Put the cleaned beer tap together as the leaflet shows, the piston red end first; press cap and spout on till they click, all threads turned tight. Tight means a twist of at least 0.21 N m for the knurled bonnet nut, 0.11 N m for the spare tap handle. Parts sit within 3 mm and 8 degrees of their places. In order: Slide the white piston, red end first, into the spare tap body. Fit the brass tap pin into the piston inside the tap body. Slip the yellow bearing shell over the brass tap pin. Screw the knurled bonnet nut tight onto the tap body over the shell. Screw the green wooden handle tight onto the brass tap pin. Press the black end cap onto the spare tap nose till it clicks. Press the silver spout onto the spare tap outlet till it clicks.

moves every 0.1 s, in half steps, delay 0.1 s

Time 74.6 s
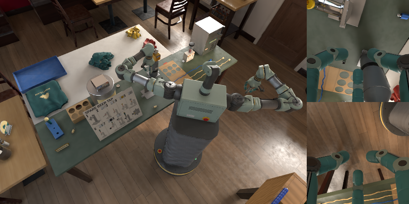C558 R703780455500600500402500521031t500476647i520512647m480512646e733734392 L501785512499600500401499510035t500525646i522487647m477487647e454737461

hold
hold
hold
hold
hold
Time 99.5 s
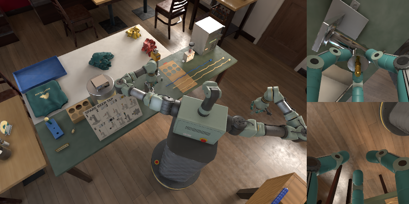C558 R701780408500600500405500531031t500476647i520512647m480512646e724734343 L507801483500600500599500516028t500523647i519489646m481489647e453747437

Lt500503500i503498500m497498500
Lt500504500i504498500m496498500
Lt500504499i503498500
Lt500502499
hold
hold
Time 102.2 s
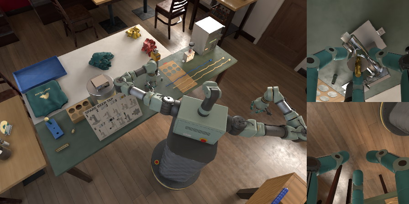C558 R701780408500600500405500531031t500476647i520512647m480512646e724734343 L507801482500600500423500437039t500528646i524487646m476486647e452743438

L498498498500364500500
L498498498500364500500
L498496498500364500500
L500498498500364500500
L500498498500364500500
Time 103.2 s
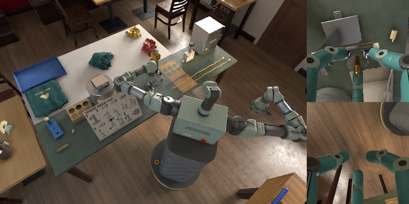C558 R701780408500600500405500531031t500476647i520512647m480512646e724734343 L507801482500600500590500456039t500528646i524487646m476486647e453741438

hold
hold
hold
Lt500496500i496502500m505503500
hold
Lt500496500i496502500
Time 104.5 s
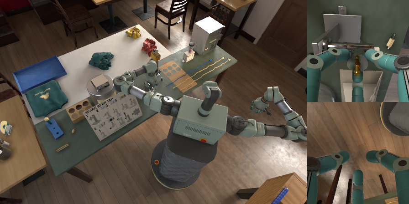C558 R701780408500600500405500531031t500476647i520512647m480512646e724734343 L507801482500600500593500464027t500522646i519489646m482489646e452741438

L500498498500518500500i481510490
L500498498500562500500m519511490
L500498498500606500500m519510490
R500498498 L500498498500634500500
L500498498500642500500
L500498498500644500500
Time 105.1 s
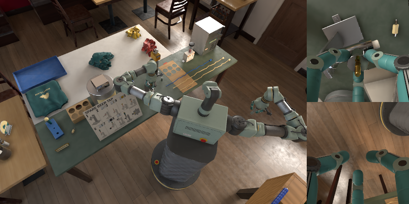C558 R701780408500600500405500531031t500476647i520512647m480512646e724734343 L507801483500600500564500423026t500521646i518489646m482491646e452742438

L500498498500644500500
L500498498500646500500
L500498498500646500500i483512491m520509490
L500498496500646500500
L500498496500644500500
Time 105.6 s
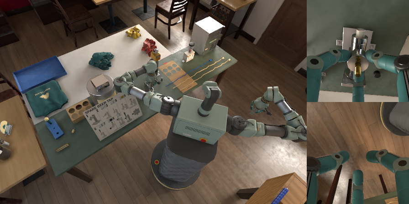C558 R701780408500600500405500531031t500476647i520512647m480512646e724734343 L507801483500600500451500413026t500521646i518489646m482490646e452743438

L500498496500644500500
L500498498500644500500
L498498496500646500500
L498498496500646500500e502502502
L498498496500646500500
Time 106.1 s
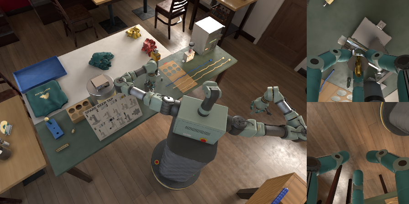C558 R701780408500600500405500531031t500476647i520512647m480512646e724734343 L507801483500600500400500503026t500521646i518489646m482490646e453744438

L498498498502644500500
L498498498502644500500
L498498498502644500500
L498498498500646500500
L498498498500646500500
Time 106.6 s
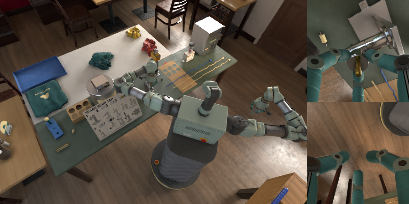C558 R701780408500600500405500531031t500476647i520512647m480512646e724734343 L507801482500600500446500584026t500522646i518489646m482490646e453745437

L498498498500644500500
L498498498502644500500
L498498498502644500500
L498498498502646500500
L500498498500646500500
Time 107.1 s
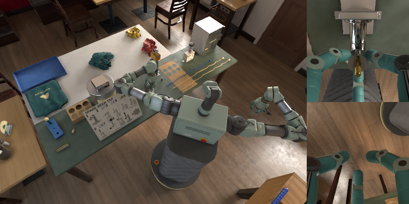C558 R701780408500600500405500531031t500476647i520512647m480512646e724734343 L507802482500600500559500581026t500522646i518489646m482490646e453747437

L500498498500628500500
L500498498500582500500
hold
hold
hold
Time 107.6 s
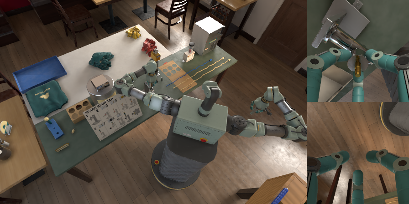C558 R701780408500600500405500531031t500476647i520512647m480512646e724734343 L507802482500600500597500525026t500522646i518489646m482490646e453748437

Lt500488494i485510492m517507492
Lt500495498i494504497m507503497
Lt500501500i501500500m499500500
Lt500502500i501499500m498499500
Lt500503500i502499500m498499500
Lt500504500i503498500m497498500
Lt500503500
Li503499500m497498500
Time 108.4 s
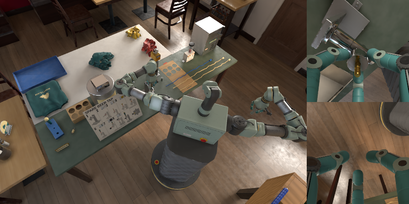C558 R701780408500600500405500531031t500476647i520512647m480512646e724734343 L507802482500600500597500525033t500525646i521488647m479489647e453748437

L498498498500498500500
L498498498500462500500
L498498498500416500500t500501500
L500498500500378500500
L500498500500362500500
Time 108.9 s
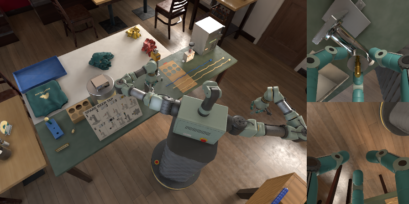C558 R701780408500600500405500531031t500476647i520512647m480512646e724734343 L507802482500600500586500551039t500527646i524487647m476487647e453747437

L500498498500358500500
L500498498500358500500
L500498496500358500500
L500498498500358500500
L498496498500358500500
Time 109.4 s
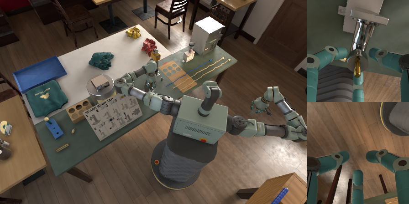C558 R701780408500600500405500531031t500476647i520512647m480512646e724734343 L507802483500600500507500600039t500528646i524487647m476487647e453746437

L500498498500358500500
L500498498500356500500
L500498498500356500500
L498498498500358500500
L498496498500358500500
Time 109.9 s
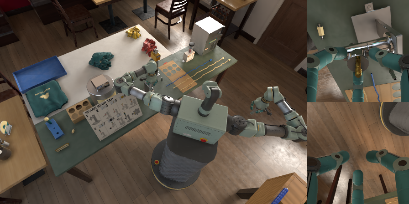C558 R701780408500600500405500531031t500476647i520512647m480512646e724734343 L507802483500600500410500544039t500528646i524487647m476487647e453744438

L498498498500358500500
L500496498500358500500
L500498498500358500500
L500498498500358500500
L500498498500358498500
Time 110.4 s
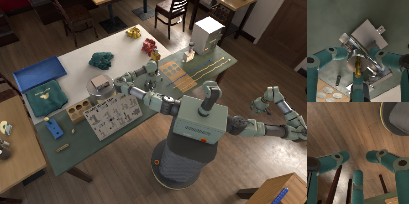C558 R701780408500600500405500531031t500476647i520512647m480512646e724734343 L507802483500600500412500452039t500528646i524487647m476487647e453743438

L500498498500358498500
L498498498500356500500
L498498498500356500500
L500498498500358500500
L500498498500358500500
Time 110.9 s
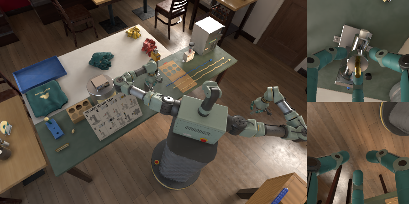C558 R701780408500600500405500531031t500476647i520512647m480512646e724734343 L507802483500600500512500401039t500528646i524487647m476487647e452742438

L500498498500358500500
L500496498500360500500
L500496498500396500500
L500498498500442500500
hold
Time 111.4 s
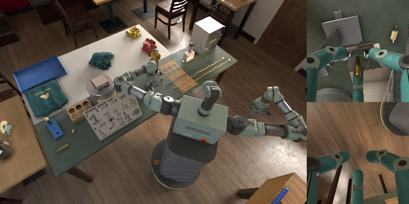C558 R701780408500600500405500531031t500476647i520512647m480512646e724734343 L507802483500600500586500449039t500528646i524487647m476487647e453741438

hold
hold
Lt500498500i498501500m503501500
Lt500496500i495502500m505502500
hold
Lt500496500i495502500m505503500
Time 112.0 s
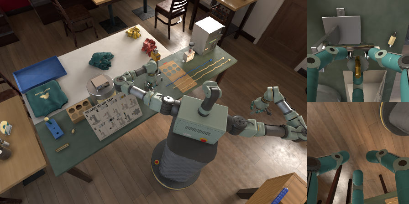C558 R701780408500600500405500531031t500476647i520512647m480512646e724734343 L507802483500600500590500456034t500525646i521488647m479488647e453741438

Lt500496501i495503500m502501500
Lt500496501i500501500m500500499
Lt500498499i496502498m505503498
Lt500493496i489507494m513507494
L498498498t500488493i482511490m519511490
Lt500486493i480511489m521512489
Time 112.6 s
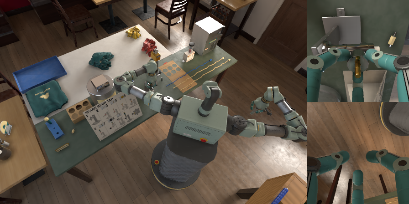C558 R701780408500600500405500531031t500476647i520512647m480512646e724734343 L507802483500600500590500456027t500522646i518489646m481489646e453742438

L500496498500504500500i481511490m520511490
L500496498500538500500
L500496498500582498500m519510490
L500496498502618498500
L500496498502632500500
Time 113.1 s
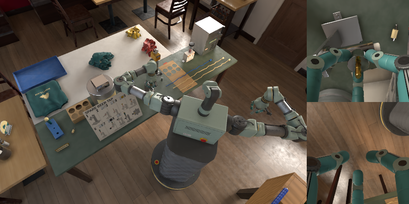C558 R701780408500600500405500531031t500476647i520512647m480512646e724734343 L507802483500600500574500432026t500522646i518490646m482490646e453742438

L500496498502636500500
L500496498500638500500
L500496498500638500500
L500496498500638500500
L500496498500638500500
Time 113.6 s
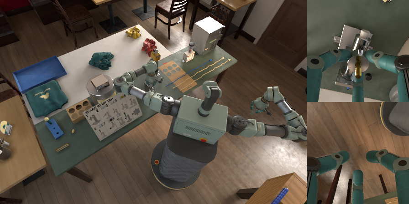C558 R701780408500600500405500531031t500476647i520512647m480512646e724734343 L507802483500600500471500404026t500522646i518490646m482490646e453743438

L498496498500638500500
L498496498500638500500
L498496498502638500500
L498496498502638500500e502502502
L498496498502638500500
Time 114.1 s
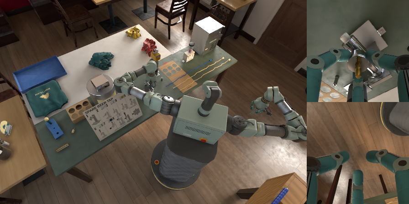C558 R701780408500600500405500531031t500476647i520512647m480512646e724734343 L507802483501600500403501477026t500522646i518490646m482490646e452744437

L498496498500638500500
L498496498500638500500
L500496498500638500500
L500496498502636500500
L500496498502636500500
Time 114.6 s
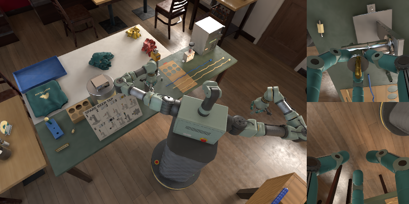C558 R701780408500600500405500531031t500476647i520512647m480512646e724734343 L507802482501600500424501564026t500522646i518489646m481490646e453744437

L500496498502638500500
L500496500502640500500i483513490m521507490
L500498498500640500500i486516490m524504490
L500496498500638502500i488521490m524500490
L498498498500636502500i490523490m525498490
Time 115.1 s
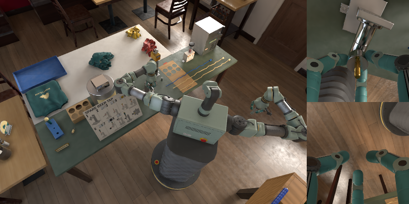C558 R701780408500600500405500531031t500476647i520512647m480512646e724734343 L508802482501600499526500597025t500521645i513482646m481497645e453747438

L496496500502602500500i491526490m522495492e500498502
L494496500t500487494i493529489m521493492
L490496502502520500500i493531489m520490493
Lm518493494
Lt499485493i494529490m516497494
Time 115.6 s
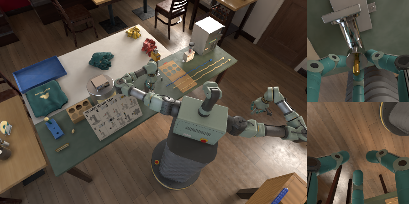C558 R701780407500600500405500531031t500476647i520512647m480512646e724734343 L508802481501600500565500576024t500522646i511481645m486492645e453746437

Lt499487495i491522491m514499495
Lt500495498i496509497m506500498
Lt500501500i501500500m500500499
Lt500502500i503500500m499499500
L494498504t500503500i504500500m499498499
Lt500504500i505500500m499498499
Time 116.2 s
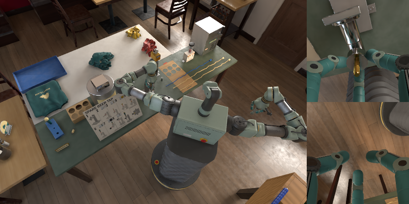C558 R701780408500600500405500531031t500476647i520512647m480512646e724734343 L507802482501600500566500575029t500523646i511479645m482492646e453746437

Lt500507500i510498501m494494500
Lt500505500i513503501m493492500
Lt500503501i510504502m493492501
Li506505501m497497501
hold
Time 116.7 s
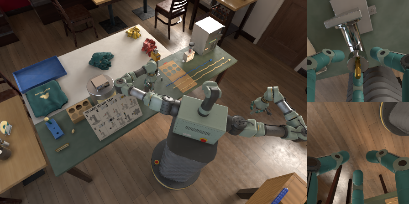C558 R701780408500600500405500531031t500476647i520512647m480512646e724734343 L507802483500600500566500575046t500530646i525482647m473484646e453746437

L500488498i501502500m501501500
L500478498m501501500
L500454498
L500434496
L498414494500490500500
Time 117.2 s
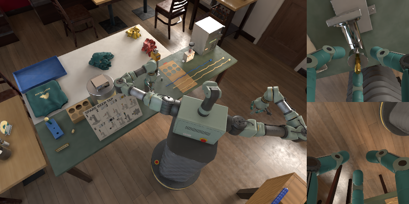C558 R701780408500600500405500531031t500476647i520512647m480512646e724734343 L507799483500600500566500575045t500530647i526484647m473484647e453745438

L496406492500476500500
L492404484500450500500
L488408478500424500500
L486416472500406500500
L486424470498398500500
